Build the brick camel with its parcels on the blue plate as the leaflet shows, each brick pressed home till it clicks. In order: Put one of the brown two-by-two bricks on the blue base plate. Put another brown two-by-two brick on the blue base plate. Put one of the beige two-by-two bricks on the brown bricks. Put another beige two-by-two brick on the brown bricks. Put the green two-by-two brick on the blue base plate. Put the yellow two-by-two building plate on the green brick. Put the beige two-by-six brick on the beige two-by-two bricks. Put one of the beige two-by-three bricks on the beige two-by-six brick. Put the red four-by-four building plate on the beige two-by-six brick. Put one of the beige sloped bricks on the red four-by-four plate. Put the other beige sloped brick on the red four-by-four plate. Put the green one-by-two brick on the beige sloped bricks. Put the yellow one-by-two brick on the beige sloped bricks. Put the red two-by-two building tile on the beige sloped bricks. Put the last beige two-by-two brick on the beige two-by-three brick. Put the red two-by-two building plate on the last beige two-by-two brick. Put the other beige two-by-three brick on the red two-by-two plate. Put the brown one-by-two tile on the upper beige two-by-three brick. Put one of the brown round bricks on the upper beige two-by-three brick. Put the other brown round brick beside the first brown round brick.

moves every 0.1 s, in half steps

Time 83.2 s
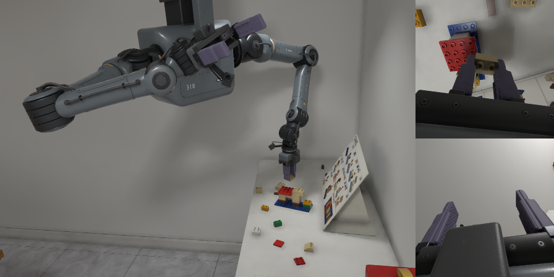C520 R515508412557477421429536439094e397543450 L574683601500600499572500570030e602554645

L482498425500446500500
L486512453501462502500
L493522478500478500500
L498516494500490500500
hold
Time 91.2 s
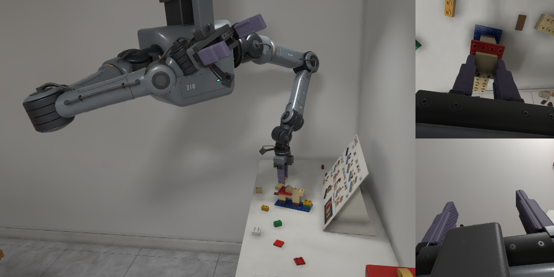C520 R515509412557477421429536439094e397543450 L565682596501600500551500586030e602561642

L498516504
hold
hold
L500500500
hold
hold
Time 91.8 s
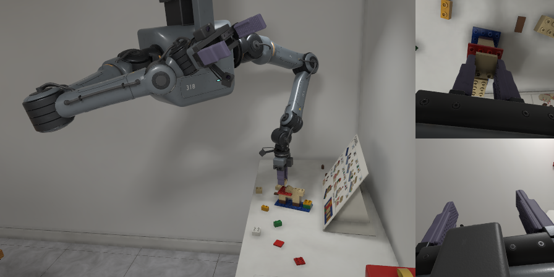C520 R515508412557477421429536439094e397543450 L565684596500600500551500586030e602562642

hold
L500510500
L500520500
L499524498
L500522500
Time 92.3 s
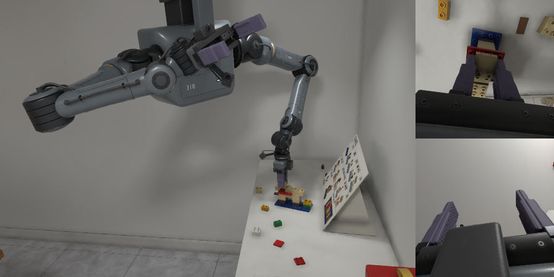C520 R515508412557477421429536439094e397543450 L564688596500600500551500586030e601564641

L503516500
L502510499
L500508497
L500510500
L501512502
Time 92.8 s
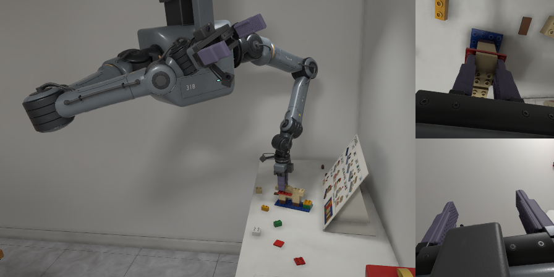C520 R515508412557477421429536439094e397543450 L565691596500600500551500586030e600567640

L501512502
hold
hold
L500504500500502500510
L500500500500502500513
L500500500500500500500
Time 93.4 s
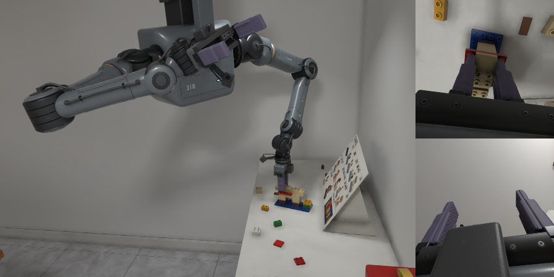C520 R515509412557477421429536439094e397543450 L565692596500600500552500586030e600567640

hold
hold
hold
hold
L500498500
L499484498
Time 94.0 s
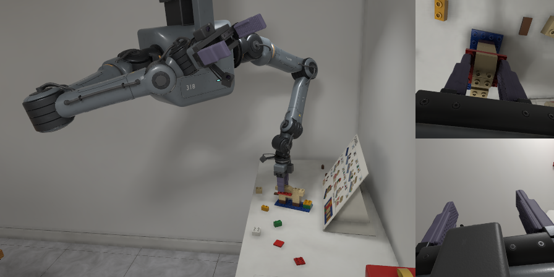C520 R515508412557477421429536439094e397543450 L565691596500600500552500586043e600567640

L498470491500502500507
L490468465500514500500
L480472435500528500500
L474484411500536500500e505544445
L473496407500538500500
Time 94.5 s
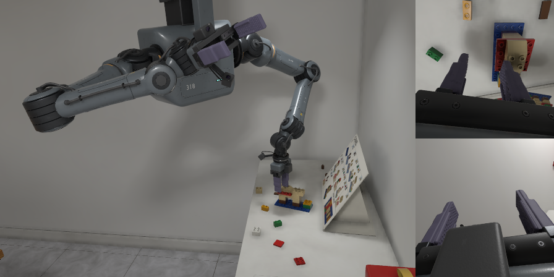C520 R515508412557477421429536439094e397543450 L560685581500600499569501572050e602570634

L472504405502538499500
L470512407502538499500
L471528411500538500500
L476544420501540502500
L480558435501538502500e479544425
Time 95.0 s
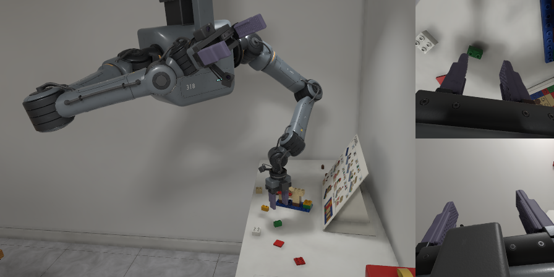C520 R515508412557477421429536439094e397543450 L552692557500600500591500542050e597587612

L485562451500532500500e479534438
L492554473499520498500e483524462
L495538491500510500500
L500520500500504500500
hold
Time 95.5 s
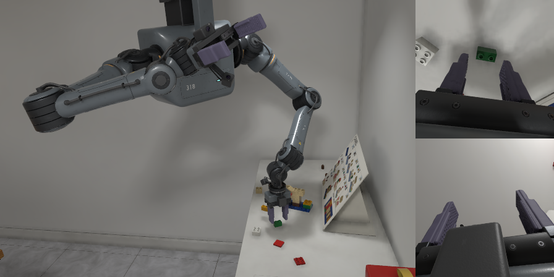C520 R515508412557477421429536439094e397543450 L551703551500600500596500529050e593593602

hold
hold
L500514500
L500526500500502500491
L500528500
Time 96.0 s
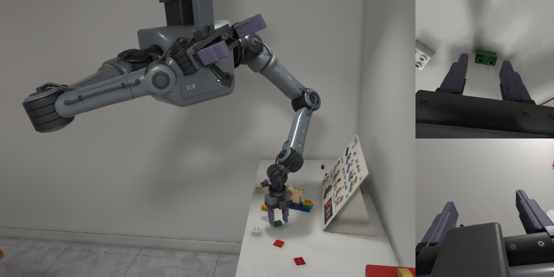C520 R515508412557477421429536439094e397543450 L551707552500600500596500528050e592594602

L502524499
L502514499
hold
L500500500
L500500500500500500460
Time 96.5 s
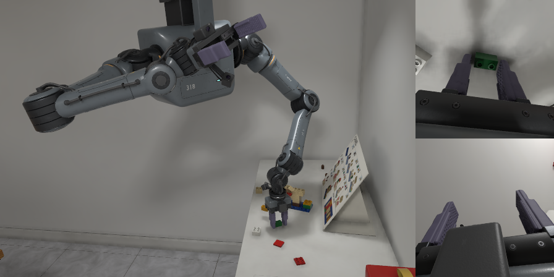C520 R515508412557477421429536439094e397543450 L551709551500600500596500528035e591596601

hold
hold
hold
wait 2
L501482502
L502462506500504500500
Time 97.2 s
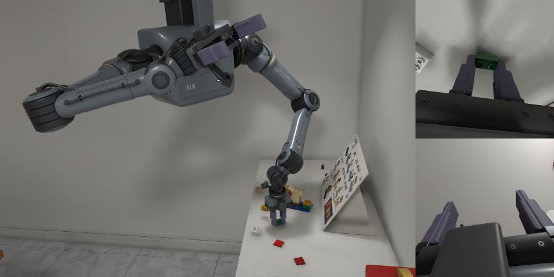C520 R515508412557477421429536439094e397543450 L551707552500600500596500527030e592595602

L511448527500520500500
L518440552500540500500
L525438572500550500500
L530442581500552500500e543430555
L529446583500554500500
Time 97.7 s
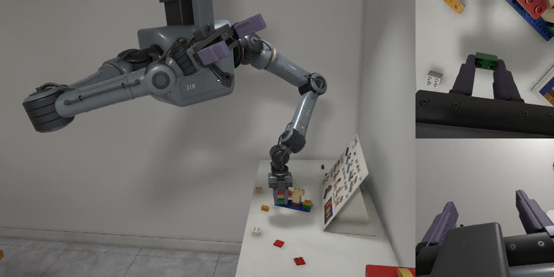C520 R515508412557477421429536439094e397543450 L557690568500600500599500487030e602581614

L529450583500554500500
L528456585501550502500
L525468574501544502500
L517492548500532500500
L507514522499518498500
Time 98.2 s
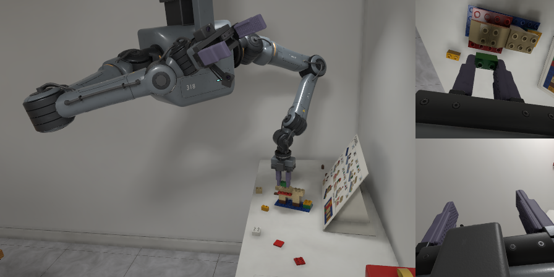C520 R515509412557477421429536439094e397543450 L564683586500600500587500450030e606564630

L502516506
L501506502
hold
hold
hold
L500510500
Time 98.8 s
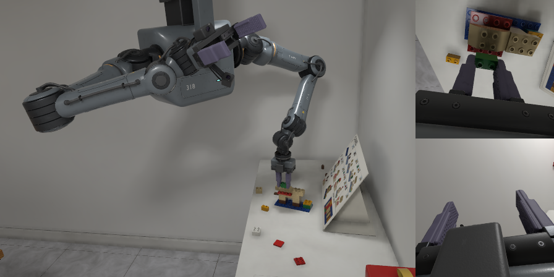C520 R515508412557477421429536439094e397543450 L564684587500600500586500449030e606565631

L500520500
L499524498
L500522500
L501516502
L500510503
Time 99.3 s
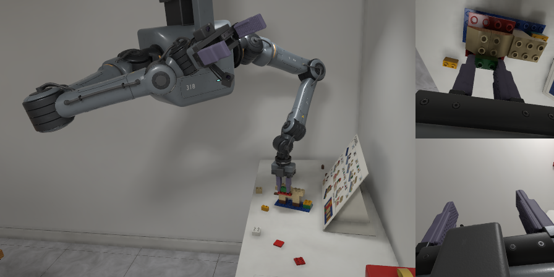C520 R515508412557477421429536439094e397543450 L564690587500600500586500449030e605568629

L500508503
L500508500
L500508500
L500510500
hold
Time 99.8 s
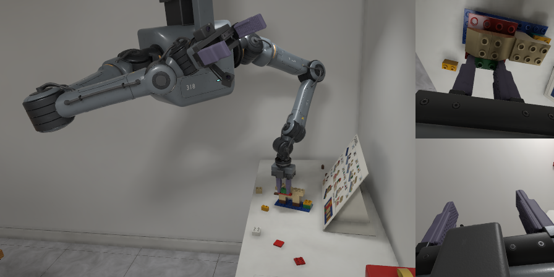C520 R515508412557477421429536439094e397543450 L564692587500600500586500449030e605569628

hold
hold
L500502500500500500510
L500500500500500500513
hold
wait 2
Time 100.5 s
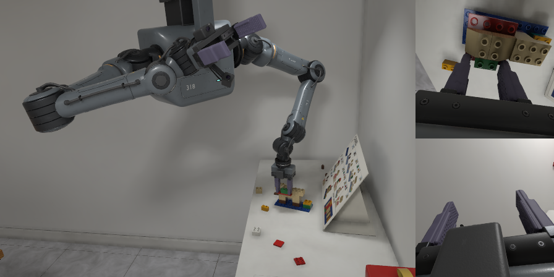C520 R515508412557477421429536439094e397543450 L564692587500600500586500449043e605569628

L500498500
L500484500
L494470499500500500507
L470468498500502500500
L444478496500506500500e499512486
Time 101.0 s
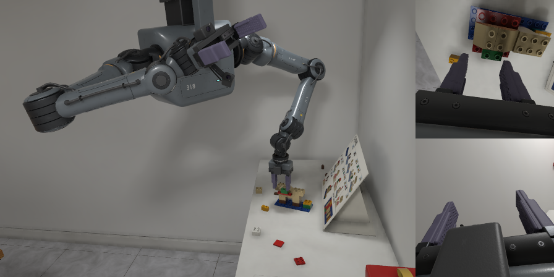C520 R515508412557477421429536439094e397543450 L560686587500600500585500448050e605567630

L426514496500510500500
L428548495500510500500
L438564498500508500500
L456564496500508500500
L476552498
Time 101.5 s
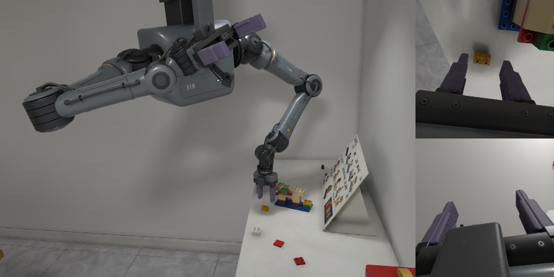C520 R515508412557477421429536439094e397543450 L543700586500600500580500441050e600582621

L492536499500502500500
L500518500500502500500
hold
hold
L500500500
L500502500
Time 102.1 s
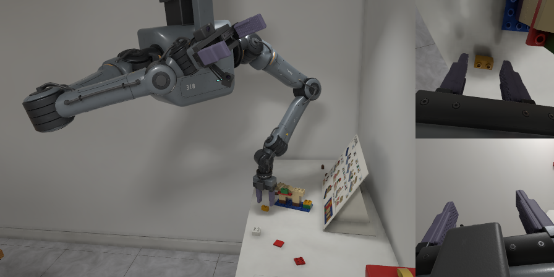C520 R515508412557477421429536439094e397543450 L543703586500600500580500440050e598585619

L500512500500498500500
L500524500500496500491
L500528500
L500526500
L500516500
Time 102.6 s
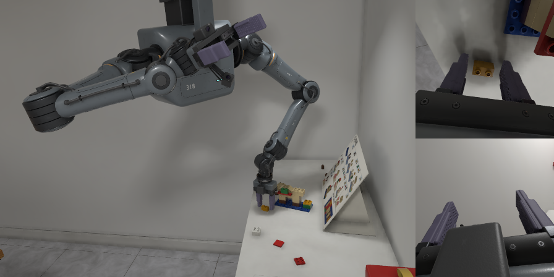C520 R515508412557477421429536439094e397543450 L543709586500600500581500441050e596588618

hold
hold
L501498502500500500460
hold
L500500500
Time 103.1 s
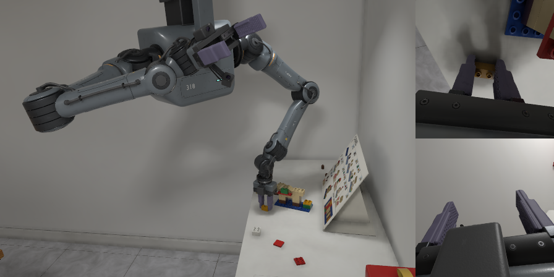C520 R515508412557477421429536439094e397543450 L543709586500600500581500441031e595588618

hold
hold
hold
L500484500
L501466502e515480506
L509446505500498500500e524466514
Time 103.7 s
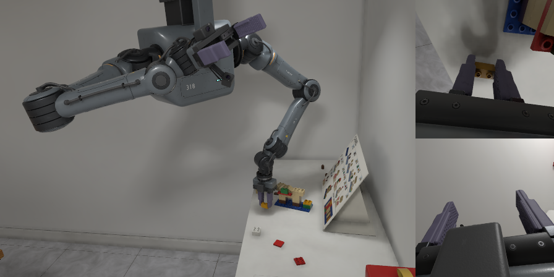C520 R515508412557477421429536439094e397543450 L543704586500600500581500441030e597586618

L516430508500496500500
L525418513500496500500
L535416519500496500500
L547422524500494500500
L557436531
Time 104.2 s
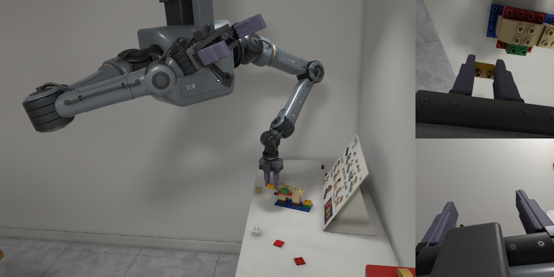C520 R515508412557477421429536439094e397543450 L553683591500600500584500445030e604569630

L569462537500496500500
L578486541500494500500
L576502539
L564512534500496500500
L538522519
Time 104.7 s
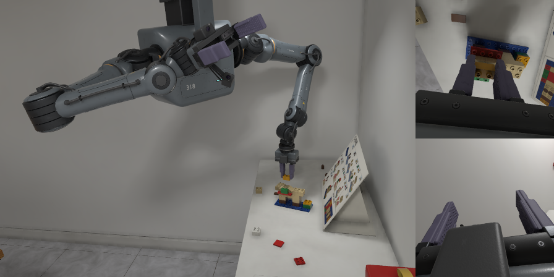C520 R515508412557477421429536439094e397543450 L572681601500600500586500449030e605553641

L512528506
L500518500
hold
L501500502
hold
hold
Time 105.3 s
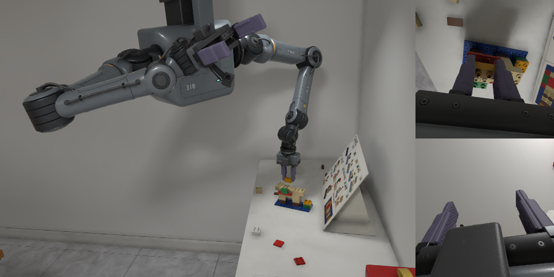C520 R515508412557477421429536439094e397543450 L572684601500600500586500449030e605555640

hold
hold
L500510500
L500520500
L498524501
L500522500
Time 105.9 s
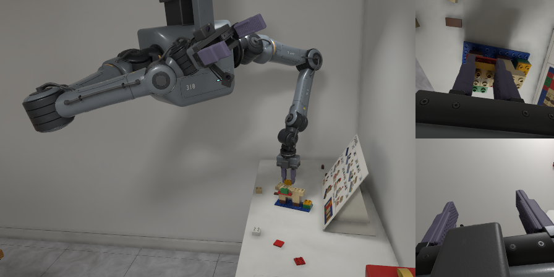C520 R515508412557477421429536439094e397543450 L572688601500600500586500449030e605558639

L500516497
L498510497
L500508500
L501508502e504504489
L500510500e503506490
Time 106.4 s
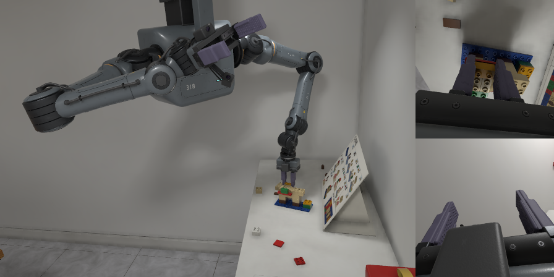C520 R515508412557477421429536439094e397543450 L572691601500600500586500449030e605560637

L500510500e499508493
hold
hold
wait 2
L500502500500500500510
L500500500500500500513
